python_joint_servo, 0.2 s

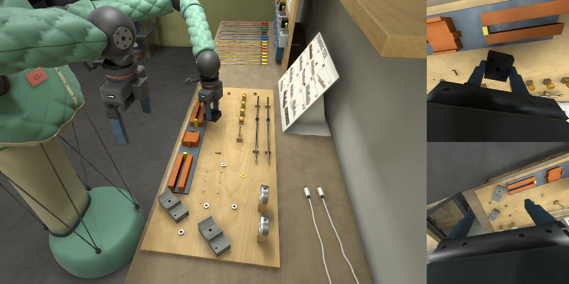R joints 146 54 -134 125 -63 79 -119, 599 -281 337, -1 0 -100, 9 100 0, 110. L joints 95 42 -104 113 87 -76 51, 713 121 86, 5 -3 -100, 35 94 -1, 50. Torso joints 679. Base. Camera 866 -743 720, -13 73 -67, 99 15 -3
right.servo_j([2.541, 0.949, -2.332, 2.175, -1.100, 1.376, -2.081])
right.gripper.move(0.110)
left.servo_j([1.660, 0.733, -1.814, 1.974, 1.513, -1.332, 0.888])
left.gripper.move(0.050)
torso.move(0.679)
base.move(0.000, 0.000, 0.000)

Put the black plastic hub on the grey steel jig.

right.servo_j([2.540, 0.949, -2.332, 2.176, -1.101, 1.375, -2.081])
left.servo_j([1.670, 0.697, -1.817, 2.014, 1.488, -1.316, 0.513])
left.gripper.move(0.037)
